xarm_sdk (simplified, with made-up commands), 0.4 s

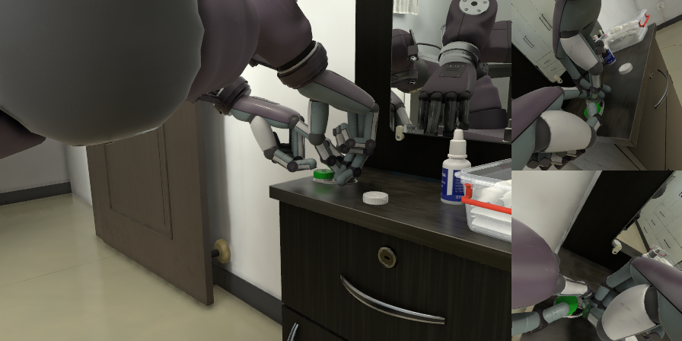R 680 -423 640, 4 1 -100, 81 -58 3, 0, tips 31 55 131, 21 49 140, 6 45 139, -9 32 69, -22 31 62. L 695 -336 611, 2 -22 -97, -34 92 -22, 0, tips 34 -88 106, 29 -137 129, 5 -31 67, -9 -29 61, -21 -31 56. Camera 92 -680 789, 81 54 -21, 55 -84 -4
right.set_servo_cartesian([679.6, -423.0, 640.1, 178.4, -1.6, 54.6])
right.set_gripper_position(0)
right.move_thumb(30.6, 55.3, 131.4)
right.move_index(21.0, 49.3, 139.7)
right.move_middle(6.0, 44.6, 139.3)
right.move_ring(-9.1, 32.1, 68.6)
right.move_little(-22.5, 31.3, 61.6)
left.set_servo_cartesian([694.6, -336.0, 611.4, -167.5, -3.2, -160.5])
left.set_gripper_position(0)
left.move_thumb(33.9, -88.4, 105.8)
left.move_index(28.9, -137.4, 129.4)
left.move_middle(5.4, -31.3, 67.3)
left.move_ring(-9.1, -29.1, 61.1)
left.move_little(-21.1, -30.9, 55.8)

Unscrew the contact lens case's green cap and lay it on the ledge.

right.set_servo_cartesian([680.5, -419.3, 637.0, 178.8, -1.6, 55.2])
right.move_thumb(16.1, 38.4, 138.5)
right.move_index(22.8, 48.3, 141.4)
right.move_middle(6.0, 45.0, 140.1)
right.move_ring(-9.2, 32.1, 69.8)
right.move_little(-22.5, 31.3, 62.8)
left.set_servo_cartesian([689.9, -337.7, 608.4, -168.4, -2.8, -161.6])
left.move_thumb(34.0, -87.9, 106.3)
left.move_index(38.7, -122.0, 134.8)
left.move_middle(5.4, -31.3, 67.2)
left.move_ring(-9.2, -29.1, 61.0)
